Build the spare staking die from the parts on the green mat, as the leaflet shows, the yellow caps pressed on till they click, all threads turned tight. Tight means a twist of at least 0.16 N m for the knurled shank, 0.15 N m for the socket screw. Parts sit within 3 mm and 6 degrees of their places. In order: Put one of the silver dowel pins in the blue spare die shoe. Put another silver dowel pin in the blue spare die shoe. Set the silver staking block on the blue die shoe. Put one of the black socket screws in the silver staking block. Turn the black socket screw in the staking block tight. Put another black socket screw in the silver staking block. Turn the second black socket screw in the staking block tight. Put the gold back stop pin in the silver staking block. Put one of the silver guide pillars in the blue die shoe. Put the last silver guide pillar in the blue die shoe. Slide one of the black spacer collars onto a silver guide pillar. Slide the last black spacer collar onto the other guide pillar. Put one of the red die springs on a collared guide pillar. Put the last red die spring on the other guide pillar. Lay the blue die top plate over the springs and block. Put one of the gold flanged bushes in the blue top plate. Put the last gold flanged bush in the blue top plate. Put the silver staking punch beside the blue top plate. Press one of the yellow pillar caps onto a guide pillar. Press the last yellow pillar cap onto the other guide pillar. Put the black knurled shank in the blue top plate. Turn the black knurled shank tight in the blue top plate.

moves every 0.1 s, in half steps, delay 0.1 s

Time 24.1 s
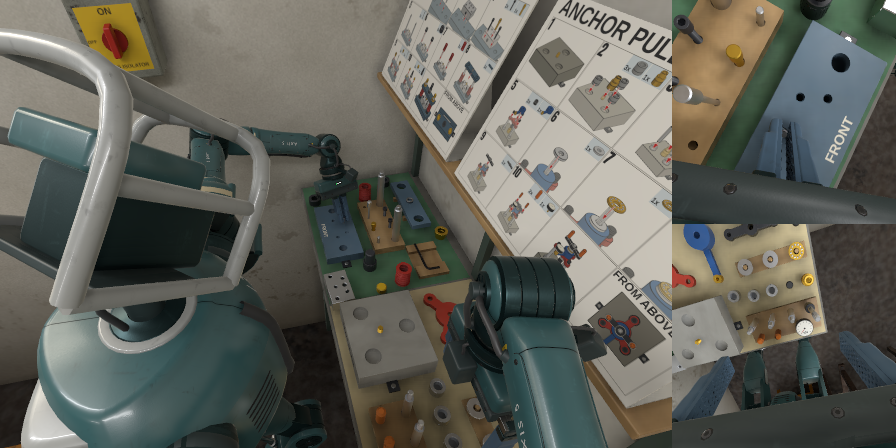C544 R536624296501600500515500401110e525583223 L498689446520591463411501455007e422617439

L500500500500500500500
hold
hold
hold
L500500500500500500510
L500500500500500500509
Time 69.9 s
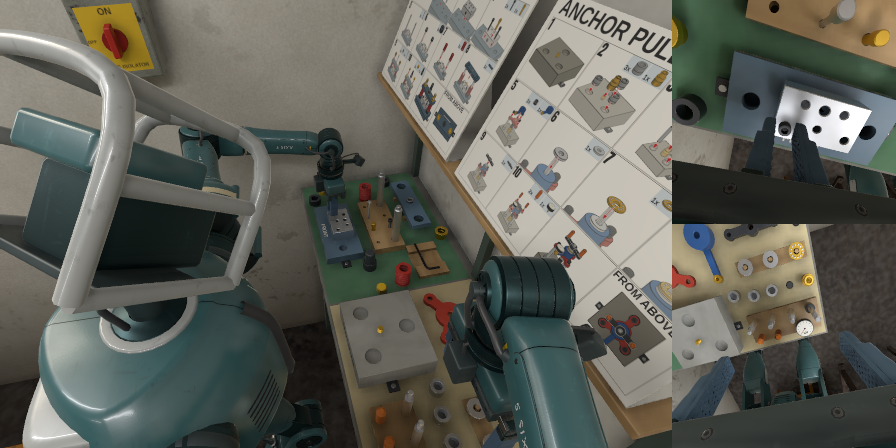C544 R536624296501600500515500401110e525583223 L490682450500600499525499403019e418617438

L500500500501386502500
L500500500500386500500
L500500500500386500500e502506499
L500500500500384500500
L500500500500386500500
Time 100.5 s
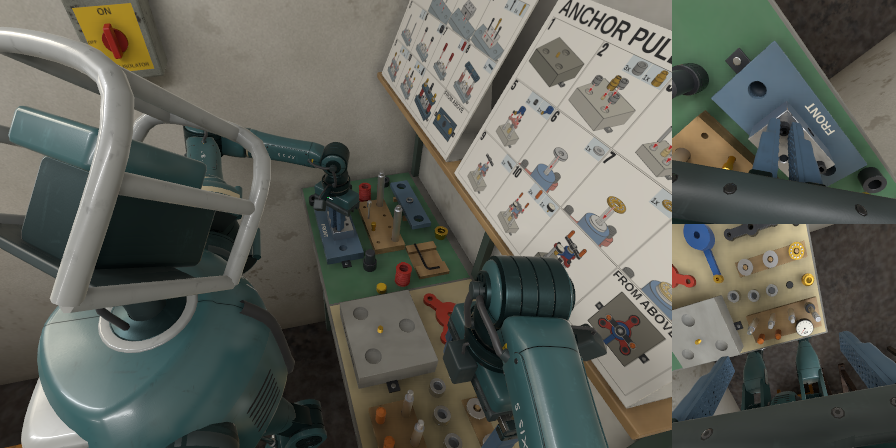C544 R536624296501600500515500401110e525583223 L494682433500600500431500573011e420615438

L501500502500572500500e496506497
L500500500500542500500
hold
hold
L500500500500500500510
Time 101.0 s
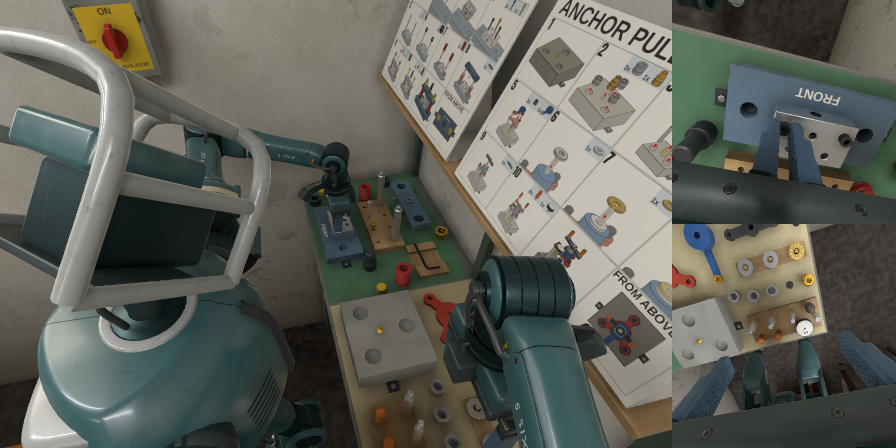C544 R536624296501600500515500401110e525583223 L494682433500600500480500598011e420615438

L500500500500500500508
hold
hold
L500500500500496500500
L500500500500462500500
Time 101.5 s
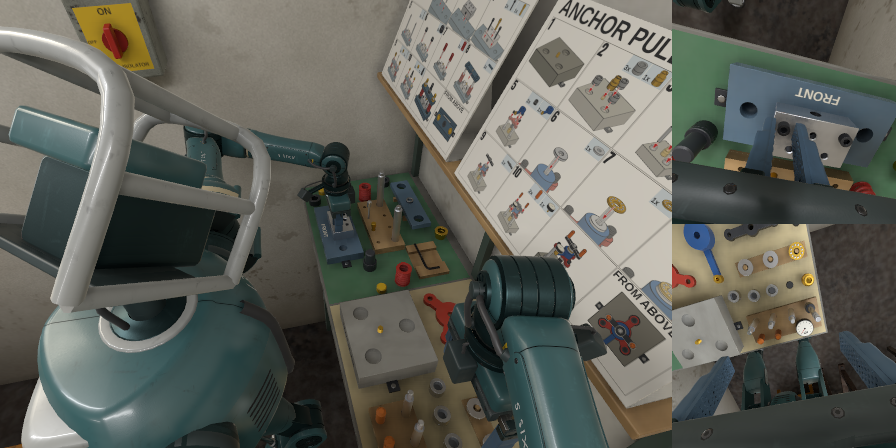C544 R536624296501600500515500401110e525583223 L494682433500600500480500598019e420615438

L500500500500418500500
L500500500500394500500
L501500502500388500500
L500500500500386500500
L500500500500384500500e496506497
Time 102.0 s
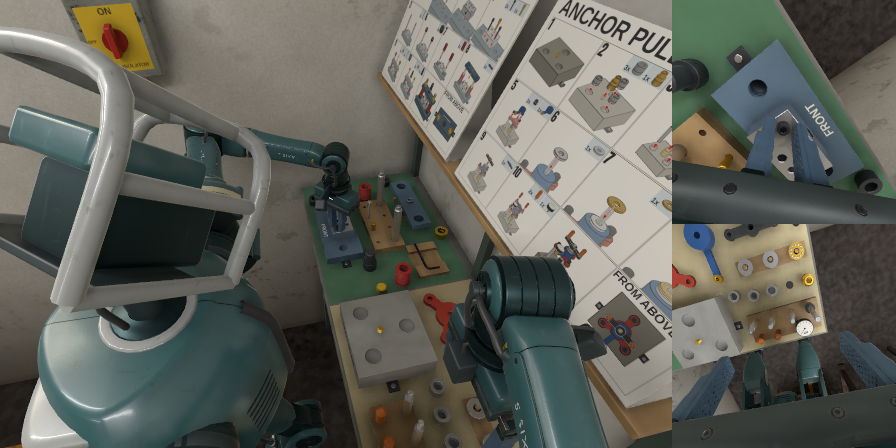C544 R536624296501600500515500401110e525583223 L494682433500600500416500554019e420615438

L500500500500386500500
L500500500500386500500
L500500500500386500500
L500500500500386500500
L500500500501386502500e499506498
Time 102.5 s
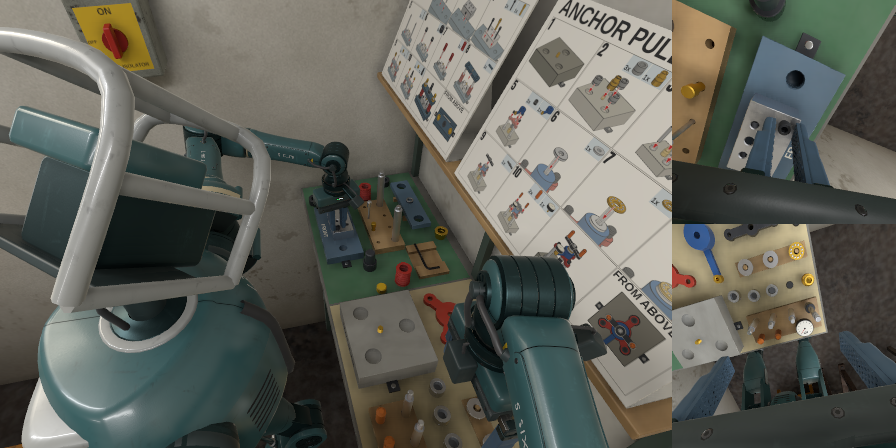C544 R536624296501600500515500401110e525583223 L494682433500600500412500453019e420615438

L500500500501386502500
L500500500500384500500
L500500500500386500500
L500500500500386500500
L502500499501386502500e502504499
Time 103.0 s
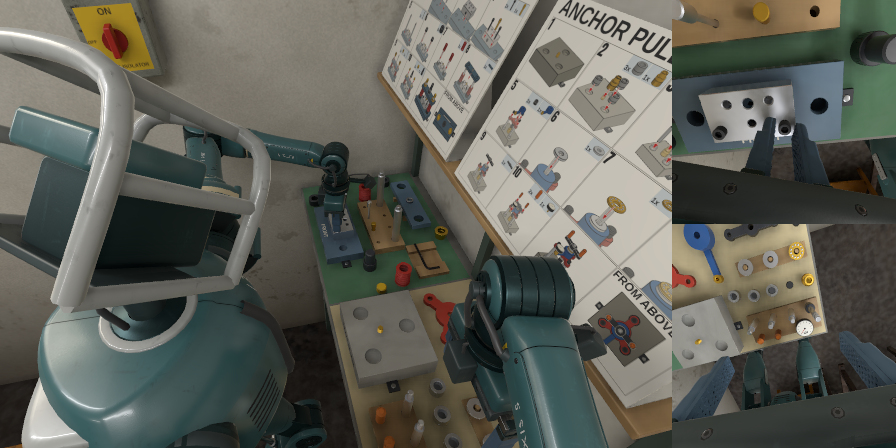C544 R536624296501600500515500401110e525583223 L494682433500600499496499400019e420615438

L500500500501386502500
L500500500502388499500
L500500500502386499500
L500500500500386500500
L500500500500386500500e502504499
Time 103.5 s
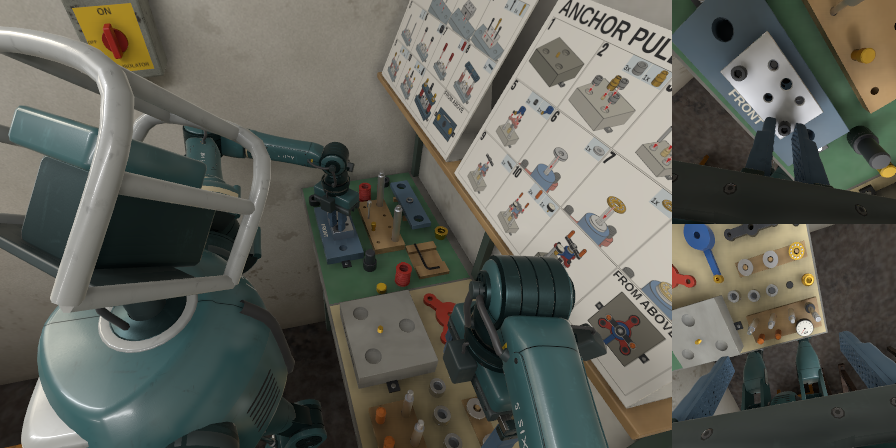C544 R536624296501600500515500401110e525583223 L494682433501600500585499447019e420615438

L500500500501386502500
L500500500500386500500
L500500500500388500500
L500500500500404500500e499504498
L500500500500428500481
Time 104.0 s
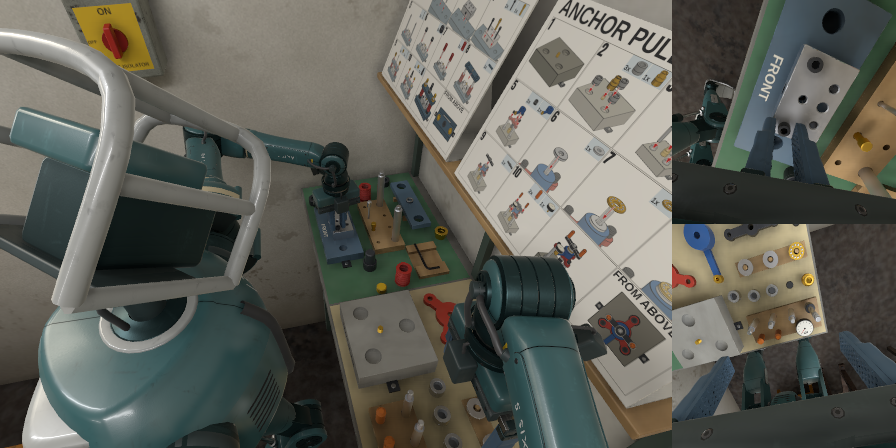C544 R536624296501600500515500401110e525583223 L494682433500600500589500545019e420615438

L500500500500458500500
hold
hold
L500500500500504500500
L500500500500538500500
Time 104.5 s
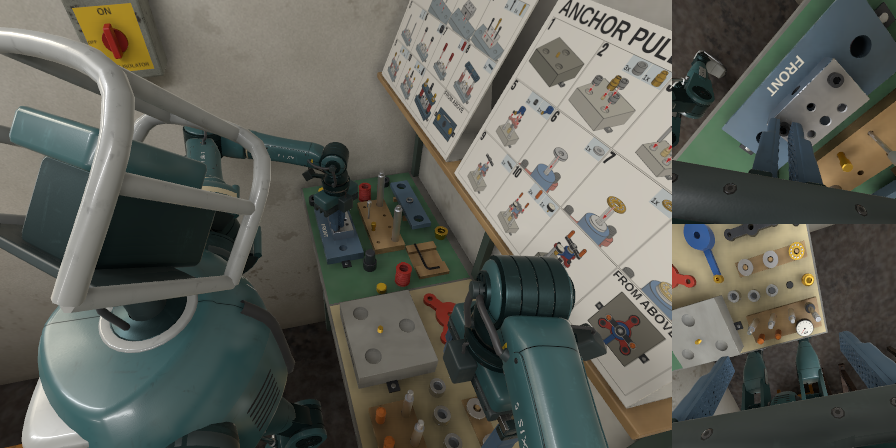C544 R536624296501600500515500401110e525583223 L494682433500600500575500566011e420616438

L500500500500582500500
L500500500500608500500
L500500500500612500500e499504498
L500500500500614500500
L500500500498614501500
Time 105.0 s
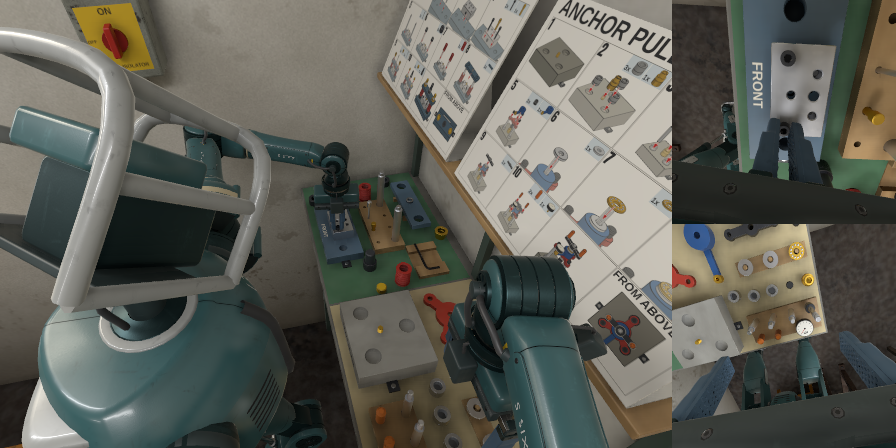C544 R536624296501600500515500401110e525583223 L494682433500600500600500492011e420616438

L500500500500614500500
L499500498500614500500
L499500498500614500500e499504498
L499500498500614500500
L498500501500614500500
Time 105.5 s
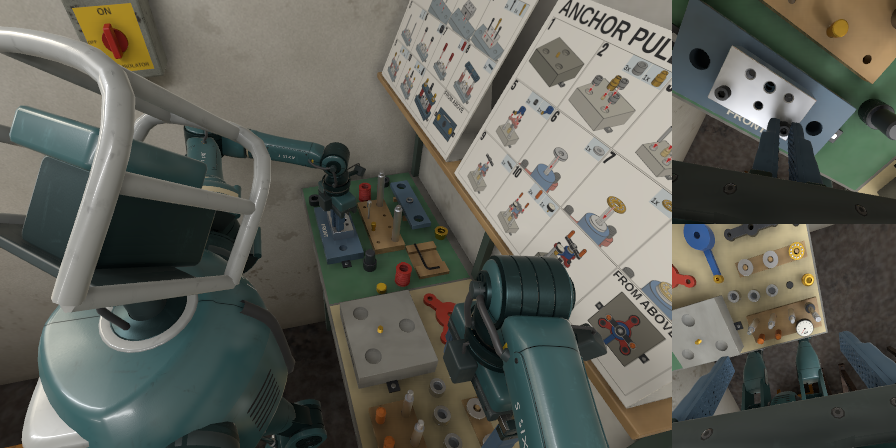C544 R536624296501600500515500401110e525583223 L494682433500600500543500410011e420615438

L498500501498614501500
L498500501498614501500
L498500501500614500500e496506497
L498500501500614500500
L498500501500614500500
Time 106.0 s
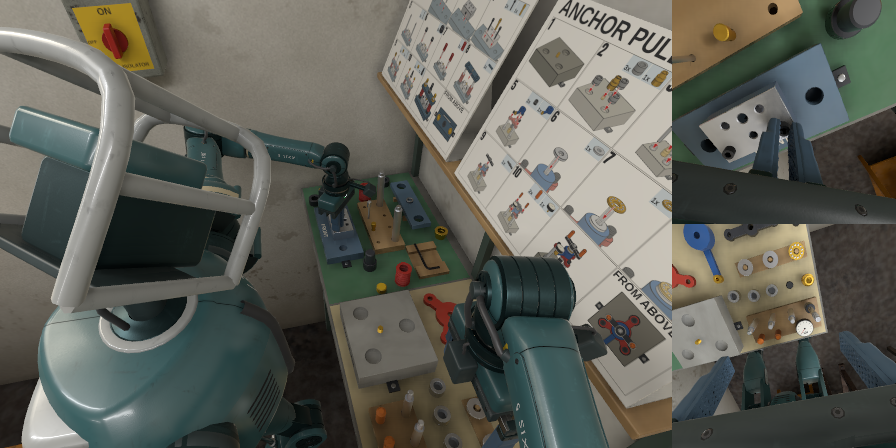C544 R536624296501600500515500401110e525583223 L494682433500600500452500412011e420615438

L498500501500614500500
L499500503500614500500
L499500503500614500500
L499500503500614500500e499502498
L499500503500614500500
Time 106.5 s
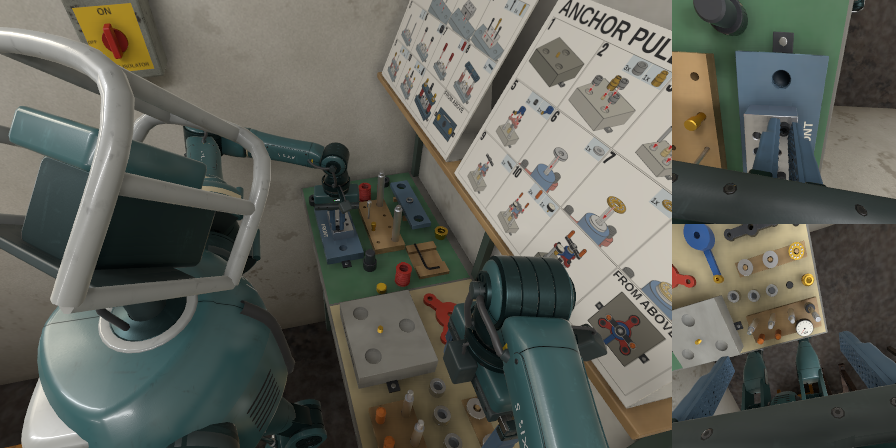C544 R536624296501600500515500401110e525583223 L494682433500600500400500508011e420615438

L501500502500614500500
L501500502500612500500
L501500502500612500500e502502499
L501500502500596500500
L501500502500572500500
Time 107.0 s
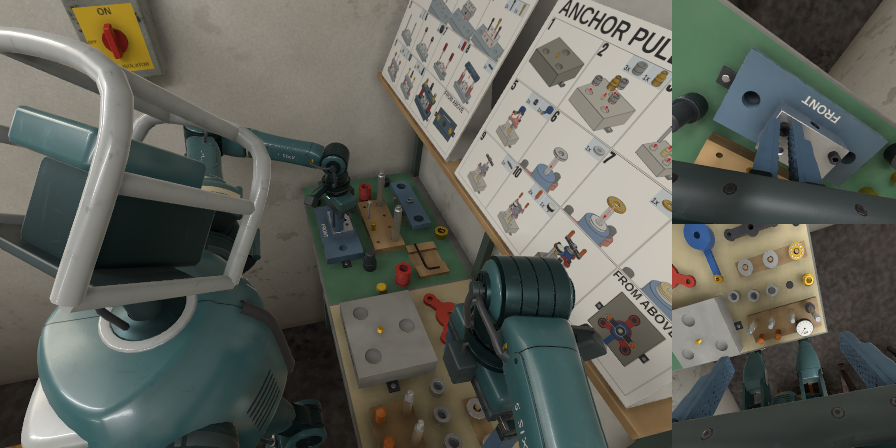C544 R536624296501600500515500401110e525583223 L494682433500600500456500590011e420615438

L501500502499542498500
hold
hold
L501500502500500500510
L501500502500500500508
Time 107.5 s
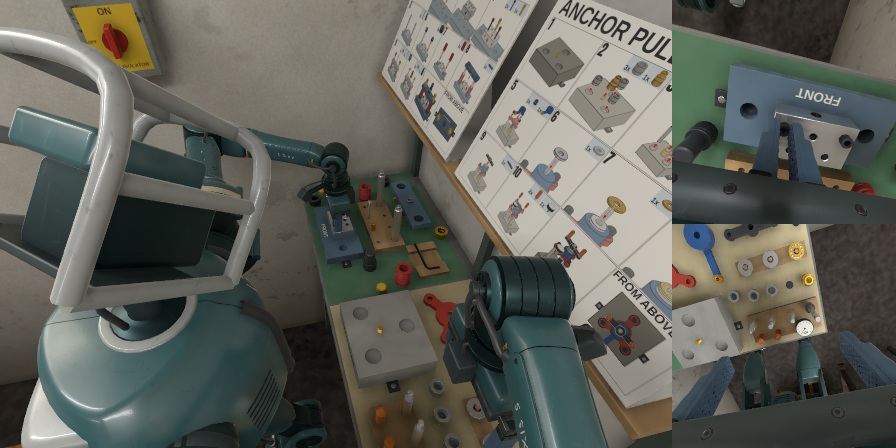C544 R536624296501600500515500401110e525583223 L494682433500600499480501598011e420615438

hold
hold
L501500497500496500500
L499500498500462500500
L500500500500418500500
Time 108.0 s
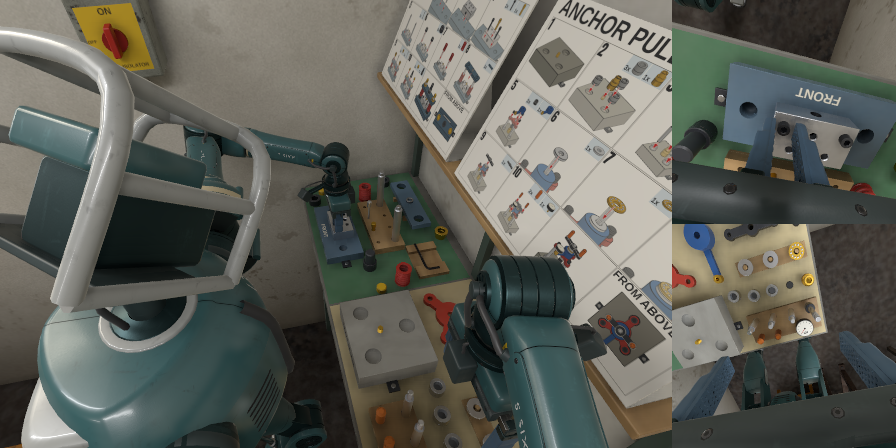C544 R536624296501600500515500401110e525583223 L494682433500600499477501597019e420615438

L500500500501392502500e499506498
L500500500501386502500
L500500500500386500500
L500500500500386500500
L500500500500386500500
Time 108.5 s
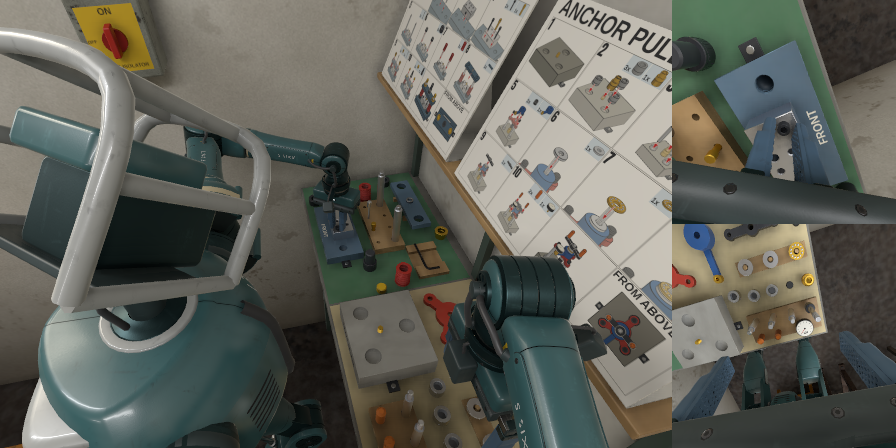C544 R536624296501600500515500401110e525583223 L494682433500600500406500534019e420615438

L500500500500386500500e499502498
L500500500500386500500
L500500500501386502500
L500500500501386502500e499506498
L500500500500386500500
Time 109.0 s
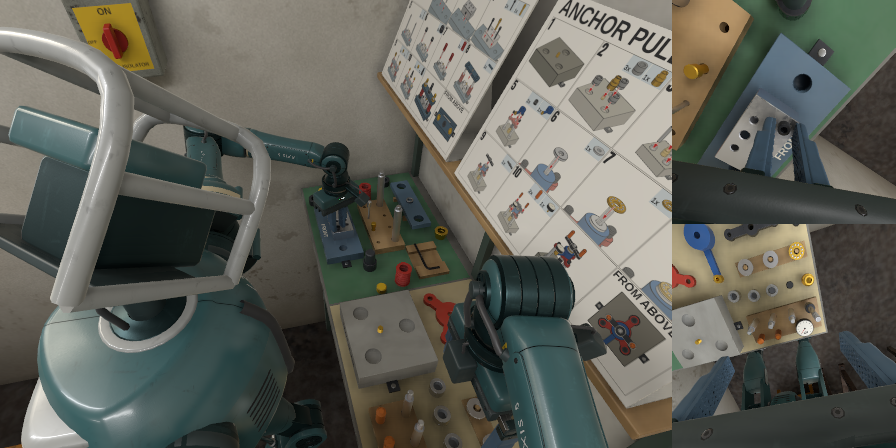C544 R536624296501600500515500401110e525583223 L494682433500600500423500436019e420615438

L500500500502386499500
L500500500501388502500
L502498499500386500500
L500500500500386500500
L498500501500386500500e496506497
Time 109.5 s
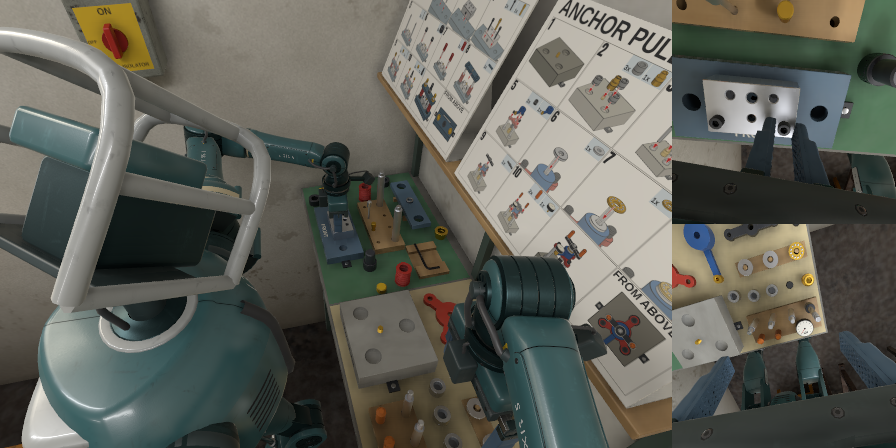C544 R536624296501600500515500401110e525583223 L494682433500600500517500402019e420615438

L500500500501386502500
L500500500501384502500
L500500500500386500500
L500500500500386500500
L500500500500388500500e499504498
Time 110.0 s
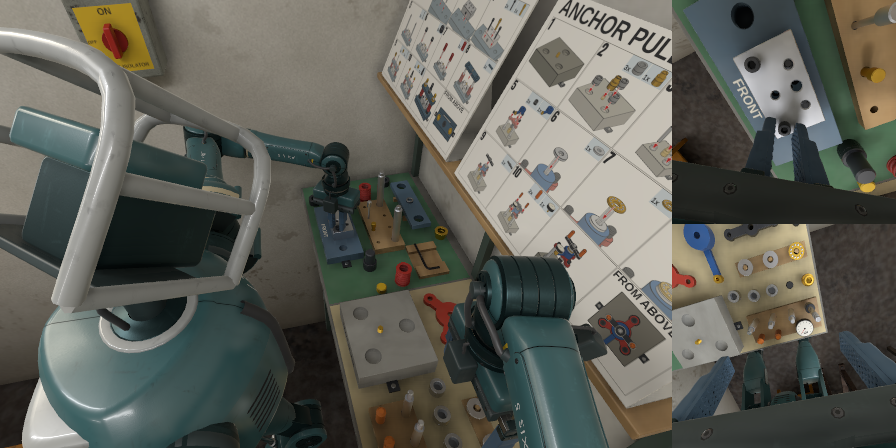C544 R536624296501600500515500401110e525583223 L494682433500600499594500466019e420615438

L500500500501386502500
L500500500501386502500
L500500500500404500500
L500500500500428500481e499504498
L500500500500458500500
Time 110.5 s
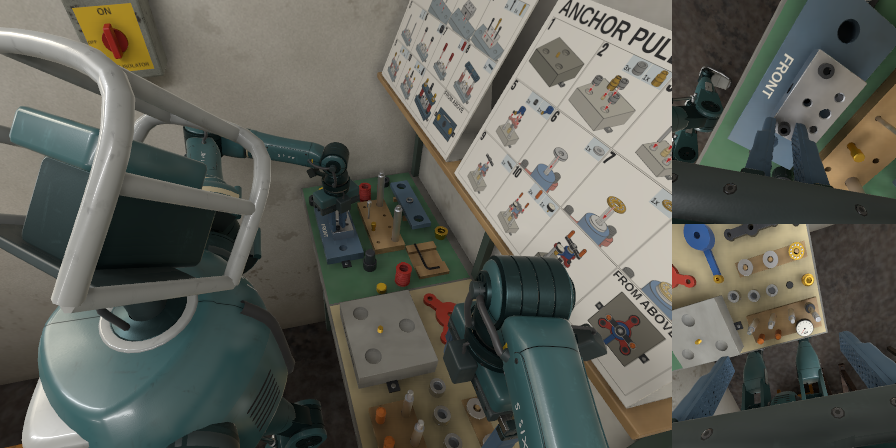C544 R536624296501600500515500401110e525583223 L494682433500600499582500557018e420615438

hold
hold
L500500500500504500500
L500500500500538500500
L500500500500582500500
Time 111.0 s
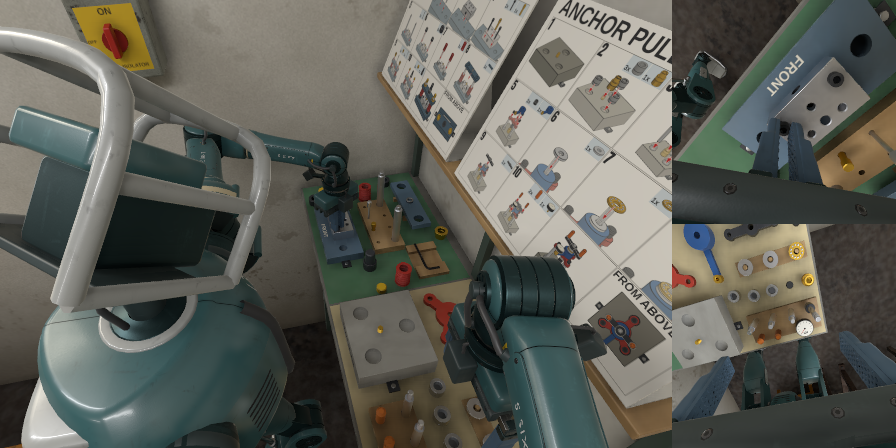C544 R536624296501600500515500401110e525583223 L494682433500600500577500564011e420616438

L500500500500608500500
L500500500500612500500e502502499
L500500500500614500500
L500500500500614500500
L500500500499614498500
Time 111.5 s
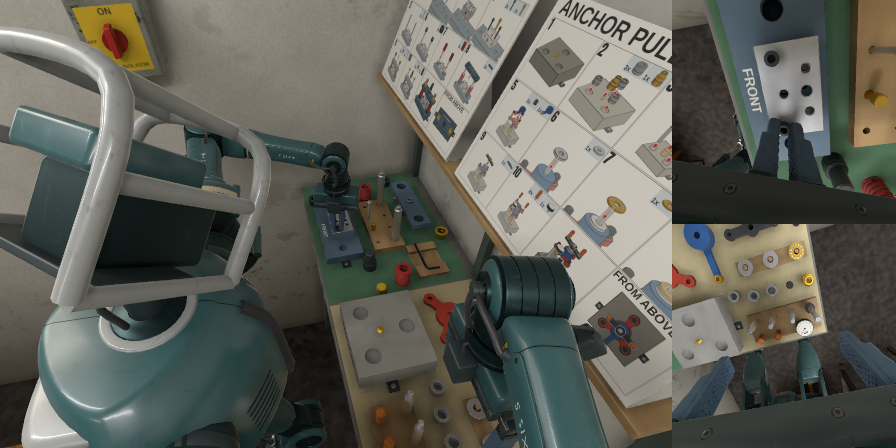C544 R536624296501600500515500401110e525583223 L494682433500600500596500471011e420616438

L500500500499614498500e499502498
L500500500500616500500
L498500501500614500500
L498500501500614500500e496506497
L498500501500614500500
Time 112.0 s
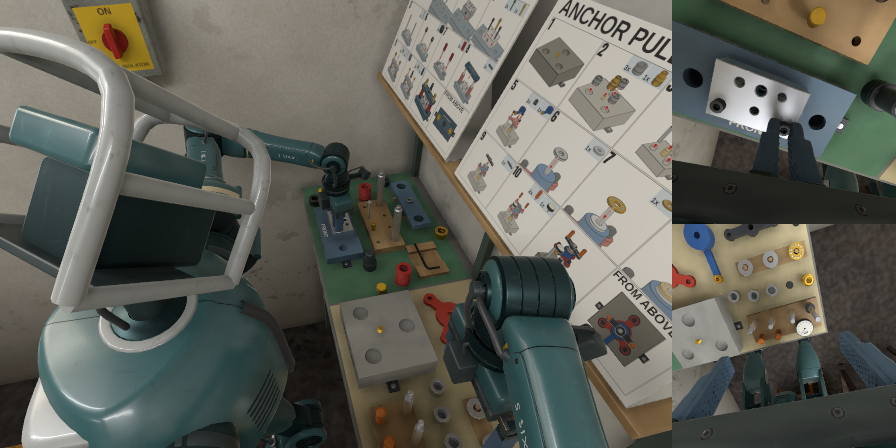C544 R536624296501600500515500401110e525583223 L494682433500600500523500403011e420615438

L498500501500614500500
L498500501500614500500
L498500501500614500500
L498500501500614500500
L498500501500614500500
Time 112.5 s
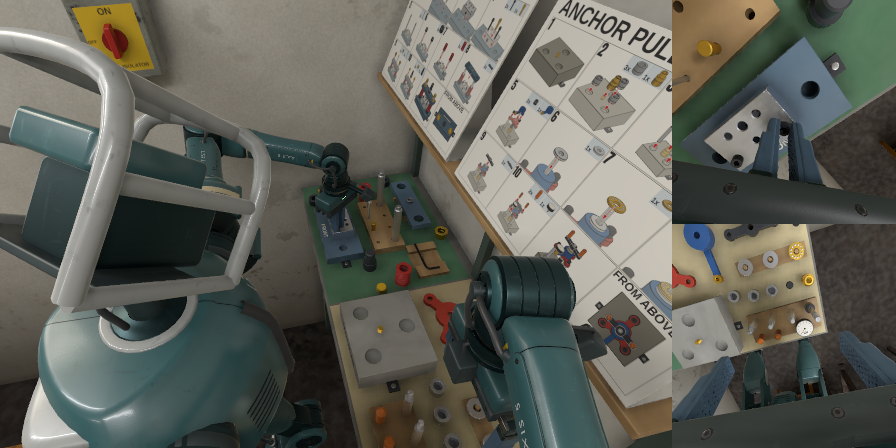C544 R536624296501600500515500401110e525583223 L494682433501600500427500432011e420615438

L498500501500614500500e499502498
L498500501500614500500
L498500501500612500500
L498500501500614500500e502500499
L500500500500614500500
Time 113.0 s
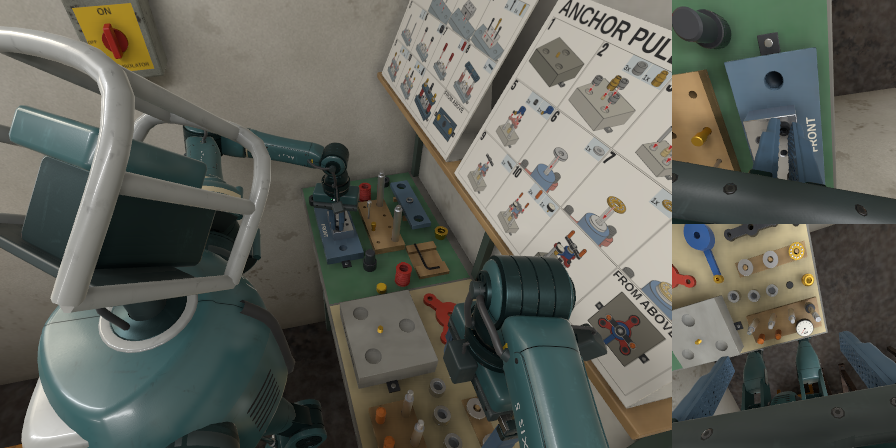C544 R536624296501600500515500401110e525582223 L494682433501600500404501528011e420615438

L501500502500614500500
L500500500500614500500e502502499
L500500500500596500500
L500500500500572500500
L500500500500542500500
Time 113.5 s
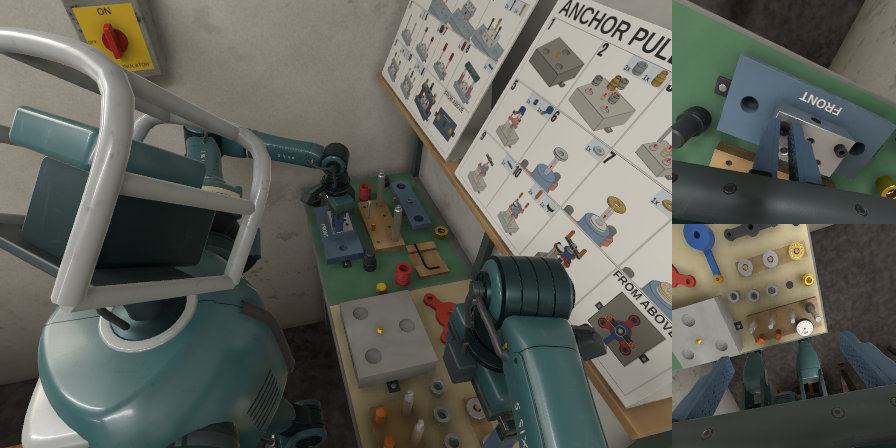C544 R536624296501600500515500401110e525583223 L494682433500600500468500595011e420615438

hold
hold
L500500500500500500510
L500500500500500500508
hold
